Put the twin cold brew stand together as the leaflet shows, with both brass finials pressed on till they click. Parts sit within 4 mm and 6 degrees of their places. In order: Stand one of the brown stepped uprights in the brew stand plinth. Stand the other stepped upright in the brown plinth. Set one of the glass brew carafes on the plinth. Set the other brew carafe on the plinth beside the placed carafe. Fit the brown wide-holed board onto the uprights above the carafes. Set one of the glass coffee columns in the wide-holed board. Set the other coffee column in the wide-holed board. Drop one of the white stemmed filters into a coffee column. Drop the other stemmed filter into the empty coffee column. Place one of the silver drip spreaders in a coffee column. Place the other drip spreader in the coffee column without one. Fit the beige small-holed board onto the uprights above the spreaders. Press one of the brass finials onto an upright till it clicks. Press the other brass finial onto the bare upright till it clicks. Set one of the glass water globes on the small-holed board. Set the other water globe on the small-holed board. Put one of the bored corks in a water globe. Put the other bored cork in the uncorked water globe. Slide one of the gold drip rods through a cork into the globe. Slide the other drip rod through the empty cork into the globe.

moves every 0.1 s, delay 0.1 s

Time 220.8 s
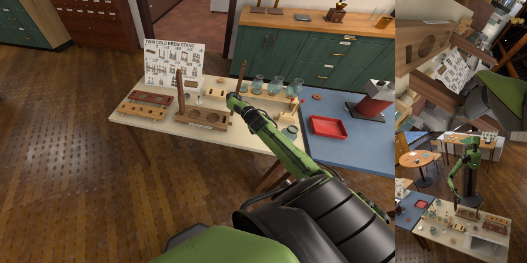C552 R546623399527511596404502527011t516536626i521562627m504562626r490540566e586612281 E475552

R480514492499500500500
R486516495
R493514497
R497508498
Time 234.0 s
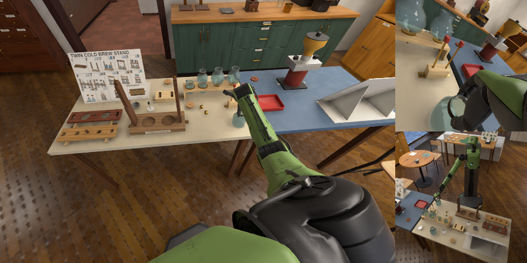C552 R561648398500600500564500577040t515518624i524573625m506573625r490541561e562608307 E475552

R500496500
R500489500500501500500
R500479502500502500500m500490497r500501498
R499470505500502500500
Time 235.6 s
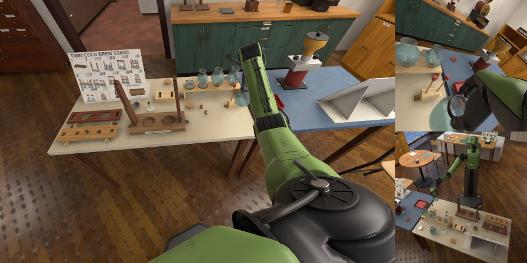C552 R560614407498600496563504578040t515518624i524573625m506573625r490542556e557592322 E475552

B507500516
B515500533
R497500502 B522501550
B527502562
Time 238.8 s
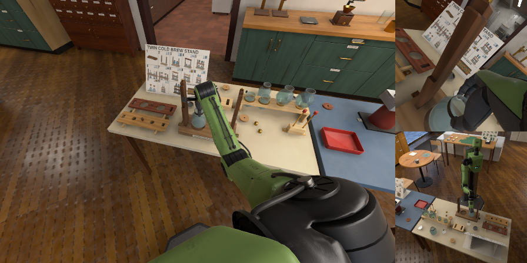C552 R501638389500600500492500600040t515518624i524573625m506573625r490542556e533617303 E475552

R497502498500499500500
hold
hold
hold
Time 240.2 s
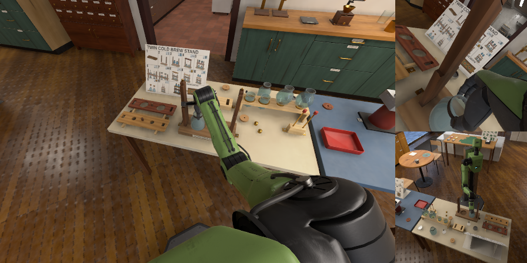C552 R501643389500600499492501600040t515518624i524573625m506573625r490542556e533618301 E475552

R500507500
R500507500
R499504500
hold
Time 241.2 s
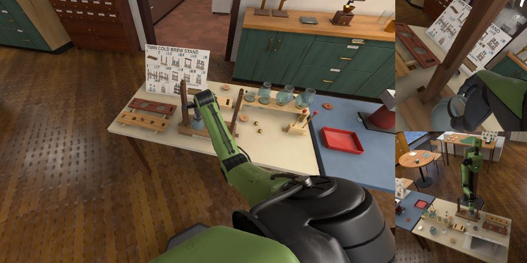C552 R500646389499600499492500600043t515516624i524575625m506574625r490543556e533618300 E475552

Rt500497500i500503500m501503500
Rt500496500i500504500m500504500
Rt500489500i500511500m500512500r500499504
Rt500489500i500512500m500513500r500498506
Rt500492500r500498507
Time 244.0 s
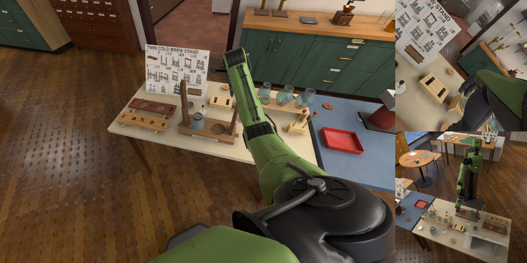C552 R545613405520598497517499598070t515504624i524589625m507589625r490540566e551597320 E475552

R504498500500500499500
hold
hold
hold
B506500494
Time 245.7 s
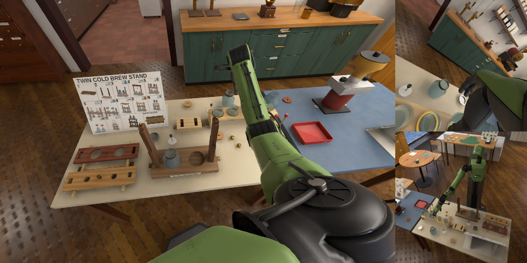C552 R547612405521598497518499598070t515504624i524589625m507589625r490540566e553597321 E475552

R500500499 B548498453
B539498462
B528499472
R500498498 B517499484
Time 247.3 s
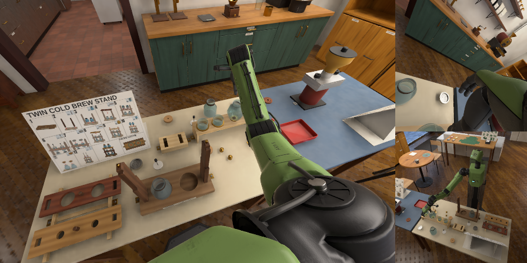C552 R546612406521598497516499599070t515504624i524589625m507589625r490540566e551597320 E475552

R475522516499487499500
R468527520499483498500
R462532520500481497500
R459533518501481498500
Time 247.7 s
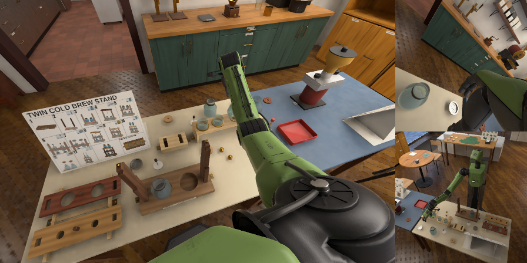C552 R534623414524597500494501600070t515504624i524589625m507589625r490540566e542596321 E475552

R460534514501482498500
R464531510501484498500
R475526506502489498500
R486520503502494499500
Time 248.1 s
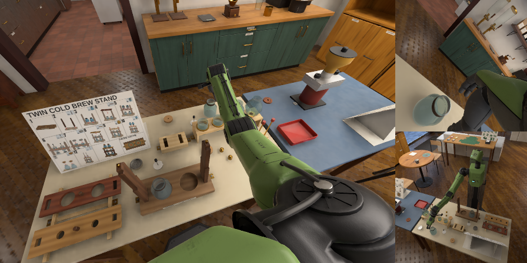C552 R520636418526596507472501596070t515504624i524589625m507589625r490540566e533596322 E475552

R494511501501497500500
hold
hold
hold
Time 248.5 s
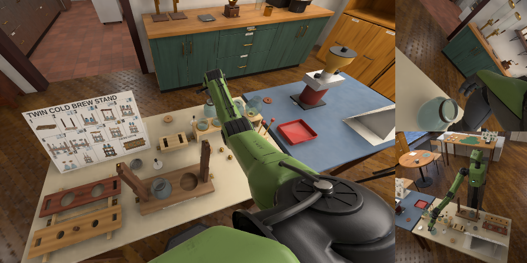C552 R518639419526596508470500595070t515504624i524589625m507589625r490540566e532596322 E475552

R500511500
R501520500
R500522499
R500517500500499500500
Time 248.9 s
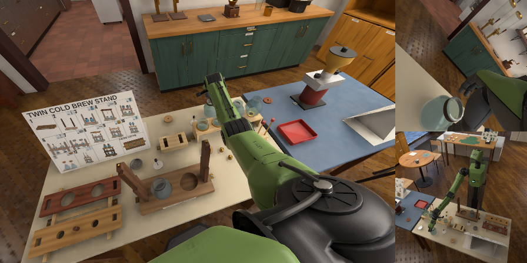C552 R518645419526596508470500595070t515504624i524589625m507589625r490540566e532597321 E475552

R500510500
hold
hold
Rt500504500i500495500m500496500
Rt500505500m500495500
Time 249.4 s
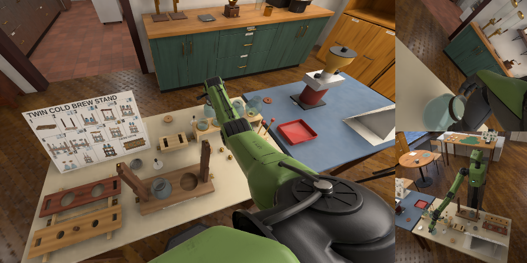C552 R518648419526596509469500595069t515504624i524588625m507589625r490540566e531597321 E475552

Ri500494500m500495500
Rt500504500i500495500m500495500
Rt500504500i500495500m500495500
Rt500504500i500495500m500495500
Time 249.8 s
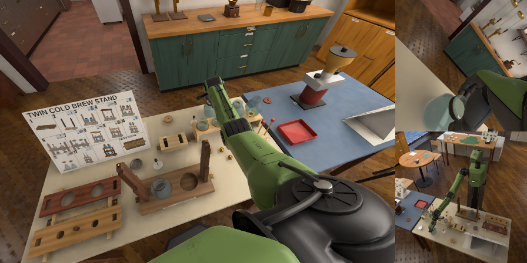C552 R518648419526596508469500595056t515510624i524580625m507582625r490540566e531597321 E475552

Rt500504500i500495500m500495500
Rt500504500i500495500m500495500
Rt500504500i500495500m500495500
Rt500504500i500495500m500495500
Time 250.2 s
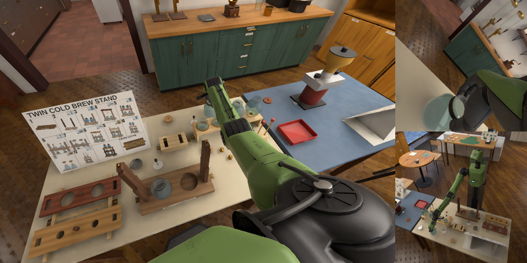C552 R518648419526596509469500595046t515515624i524575625m507576625r490540566e532597321 E475552

Rt500504500i500501500m500495500
Rt499500500i499500500m500499500
Rt500508499i499496499m500497499r500500499
Rt501516497i499491498m499493497r500500497
Rt501521496i499489498m499490497
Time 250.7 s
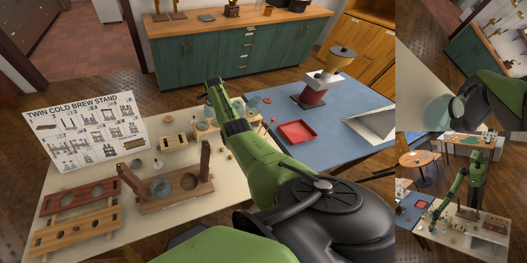C552 R519648419526596508469500595041t515517624i524573625m506573625r490540565e532597321 E475552

Rr500500497
Rt501520496i499489498m500490497r500500497
hold
Rr500500497
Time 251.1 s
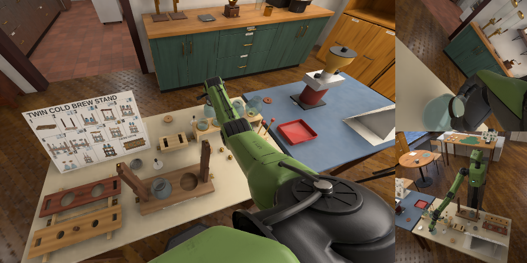C552 R519648419526596508469500595040t515518624i524573625m506573625r490540561e532597321 E475552

R500498500
R500491500r500501497
R500482500500501500500
R499471502
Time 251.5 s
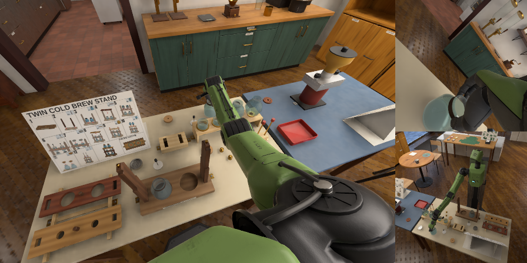C552 R519645419526596508469500595040t515517624i524572625m506572625r490541558e532597321 E475552

R498461504t502521496r500501498
R497451506
R498445506
R499442504500500500500
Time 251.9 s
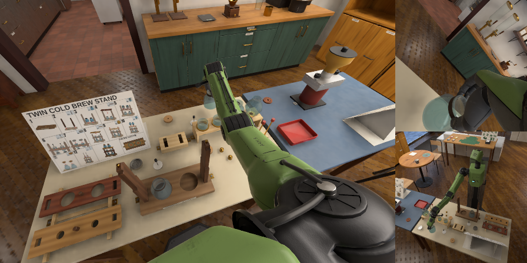C552 R518626421526596508470500595040t515518624i524572625m506572625r490542556e531591325 E475552

R500441502
R500442499
R501442497
R502447495
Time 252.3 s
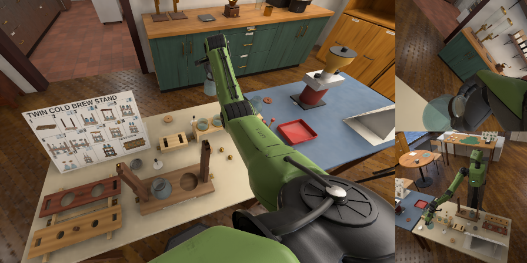C552 R518602421526596508470500595040t515518624i524572625m506572625r490542556e530582329 E475552

R502451495
R502463495
R501475495
R501488497
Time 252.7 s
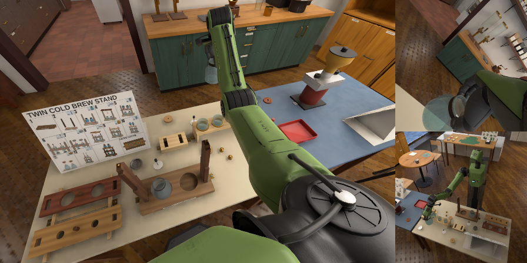C552 R518586419526596508470500595040t515518624i524572625m506572625r490542556e530575332 E475552

R500495499500500500500
hold
hold
hold
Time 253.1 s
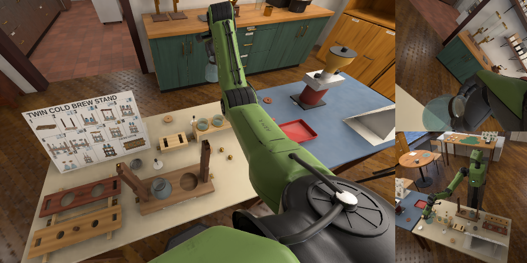C552 R518585419526596508470500595040t515518624i524572625m506572625r490542556e530574332 E475552

hold
B495500504
B485500512
B474500521
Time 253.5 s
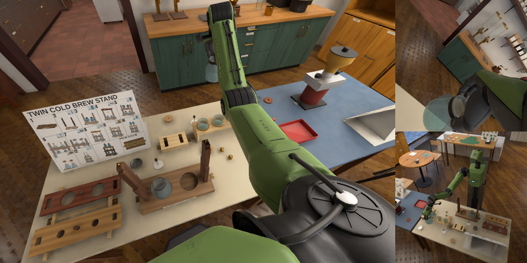C552 R519586419526596508470500595040t515518624i524572625m506572625r490542556e530574331 E475552

R500496496 B463499528
B454499535
B446498541
R500498499 B440498547
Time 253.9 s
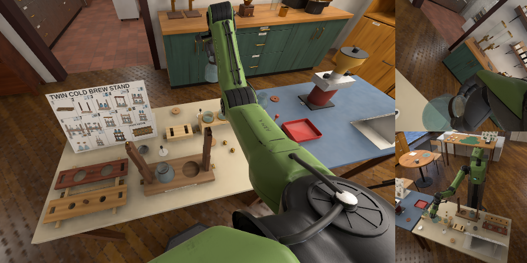C552 R518585419526596508470500595040t515518624i524572625m506572625r490542556e530574331 E475552

B435497551
B431497554
B430497555
B431497554
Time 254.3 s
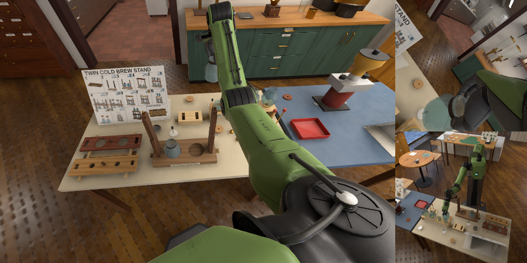C552 R518585419526596508469500595040t515518624i524572625m506572625r490542556e530574332 E475552

R500500500 B433497553
B437497550
B442497545
B449498540
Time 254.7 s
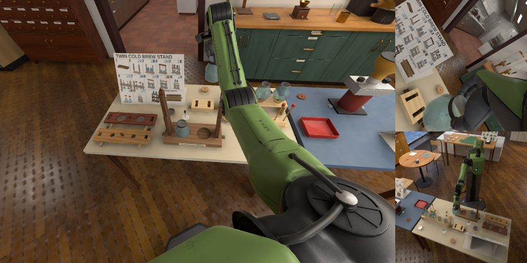C552 R518585419526596508469500595040t515518624i524572625m506572625r490542556e530575332 E475552

B458498532
R501500501 B468499524
B479499516
R501501502 B489499507
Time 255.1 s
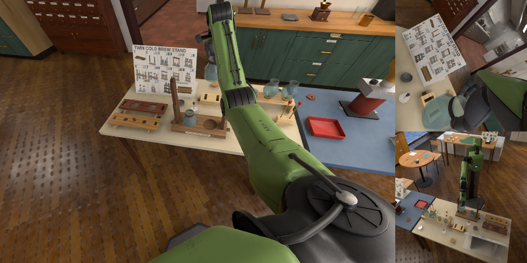C552 R518585419526596509470500595040t515518624i524572625m506572625r490542556e530575332 E475552

hold
hold
hold
hold
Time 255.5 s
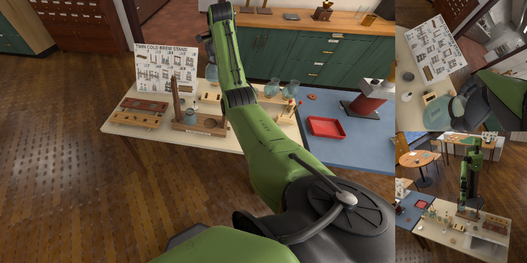C552 R519585419526596508470500595040t515518624i524572625m506572625r490542556e530575331 E475552

Rt503521496i498489498m500491498r500501500
hold
hold
hold
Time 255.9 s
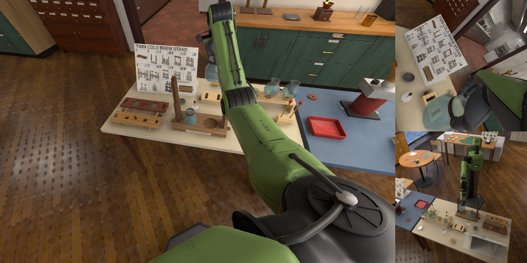C552 R519585419526596508470500595040t516518624i523573625m506572625r490543556e530575332 E475552

hold
R499509496 B500500500
R499521493500501500500
R498535489500501499500
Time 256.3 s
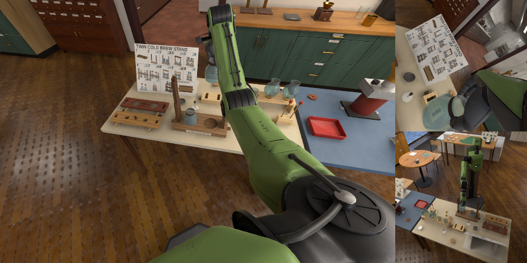C552 R518591417526596508471500596040t516518624i523573625m506572625r490543556e530578330 E475552

R498542485500501499500
R498548480500502499500t500520496
R499549477
R499550473500501500500
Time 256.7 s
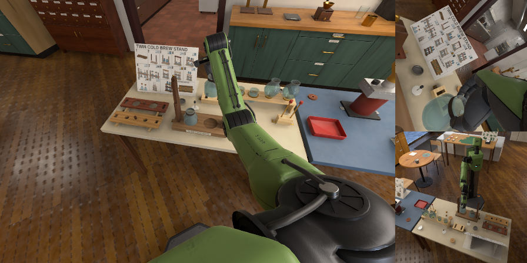C552 R518611409527596508472500596040t515518624i523573625m506573626r490543556e534595322 E475552

R499548471
R500546471
R500542472
R500534476
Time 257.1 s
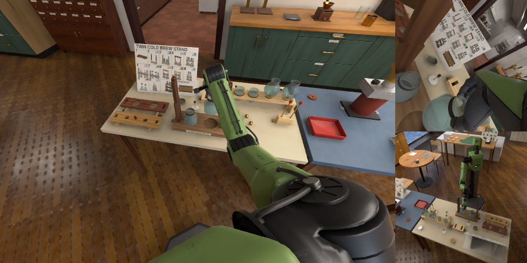C552 R518628398527596508472500596040t515518624i523573625m506573626r490543556e539611310 E475552

R500526482499500501500
R500519489
R499515493
R499509496
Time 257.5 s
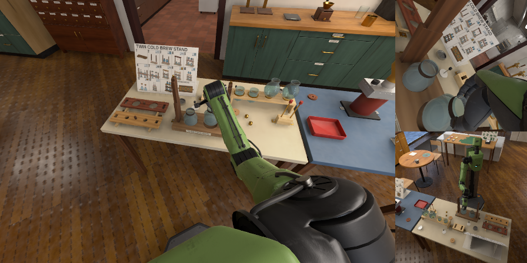C552 R518638392526596507472500596040t515518624i523573625m506573626r490543556e541616303 E475552

hold
R500499500
hold
R500499500
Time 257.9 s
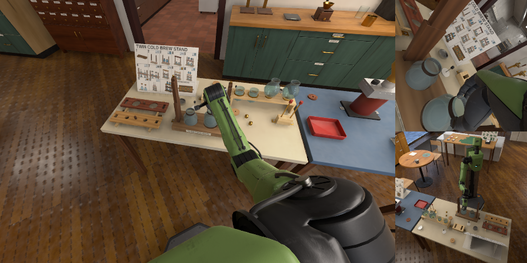C552 R518639392526596507472500596040t515518624i523573625m506573626r490543556e541616303 E475552

R500503501500501501500
R500506501
R500508501500501501500
R500508500
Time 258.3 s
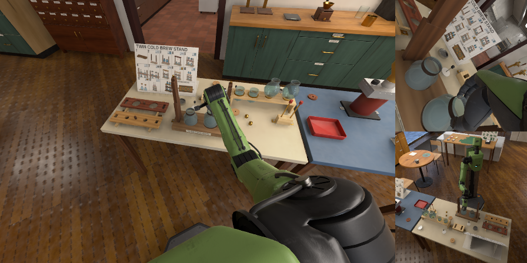C552 R518641393525597507473500596040t515518624i523573625m506573626r490543556e541617303 E475552

R500508500
R500508499500499500500
R499508499
R499507500
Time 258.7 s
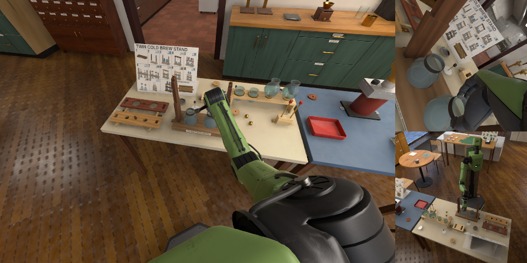C552 R518645393525597507473500596040t515518624i523573625m506573626r490543556e542617302 E475552

R500504500
hold
hold
Rt500510498i500494499m500495498
Rt501500500i500499500m500499500
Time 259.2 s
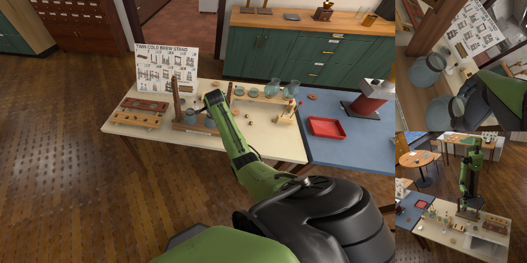C552 R518646393525597507473500596040t515518624i523573625m506573626r490543556e542618301 E475552

Rt500499500i500502500m500502500
Rt500498500i499503500m500503500
Rt500497500i500504500m500504500
Rt500493500i500508500m500509500r500499502
Rt500486500i500515500m500516500r500498506
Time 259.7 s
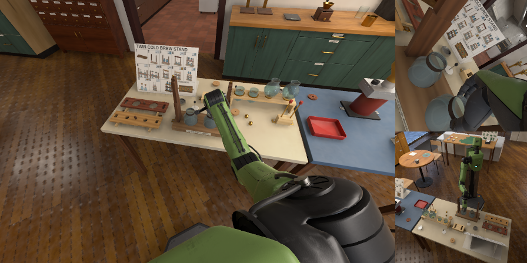C552 R518646393525597507473500596048t515514624i523577625m506577626r490543556e542618301 E475552

Rt500480500i500521500m500522500r500497507
Rt500479499i500519500m500523500r500498506
Rr500500504
Ri500507498m500507499r500500503
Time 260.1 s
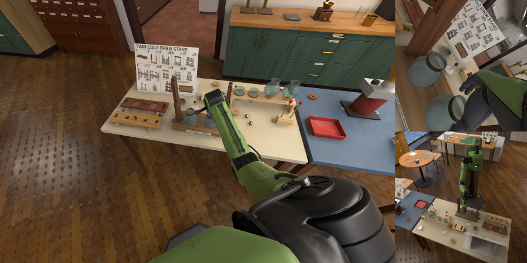C552 R518646393525597507473500596096t515491624i523601626m506602626r490540563e542618301 E475552

hold
hold
hold
hold
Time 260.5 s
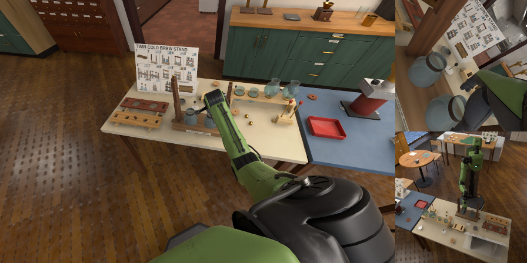C552 R518646393525597507473500596096t515488623i523601626m506606625r490540566e542618301 E475552

hold
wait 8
R500495500
R499485500500501500500
R500473497500502500500
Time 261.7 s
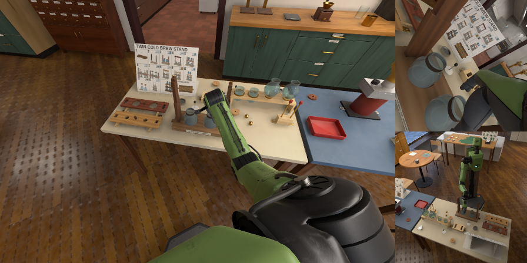C552 R518643393525597507473500596096t515488623i523601626m506606625r490540566e542617302 E475552

R501462491500502500500
R503460478500503500500
R505464462500503500500
R507482450500502499500
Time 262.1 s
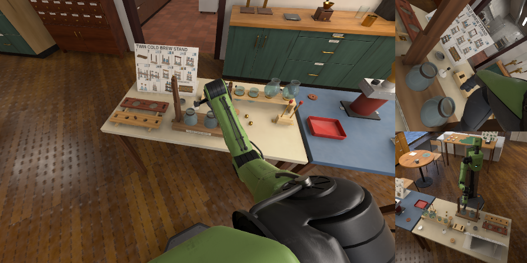C552 R519628384525597507477499597096t515488623i523601626m506606625r490540566e544617302 E475552

R508505445500500499500
R507522446499498499500
R506529450499497500500
R505527459
